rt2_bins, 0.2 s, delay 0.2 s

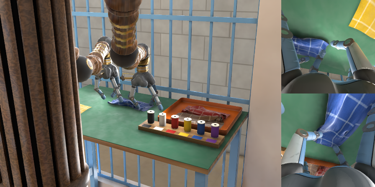R 719 85 -1, -3 -5 -100, 90 -43 0, 59, tips 0 -39 179, 144 0 159, 0 40 179, -146 0 157. L 678 287 29, 0 0 -100, -89 45 0, 31, tips 0 25 179, 146 0 158, 0 -25 179, -146 0 157. Base. Camera -651 -724 618, 81 49 -33, 51 -86 -2

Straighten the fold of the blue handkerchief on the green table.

0 129 128 128 128 128 128 156 128 126 128 128 128 128 128 130 128 128 128 128 128 128 128 128 128 128 214 128 128 128 128 128 128 128 128 128 128 128 128 128 128 128
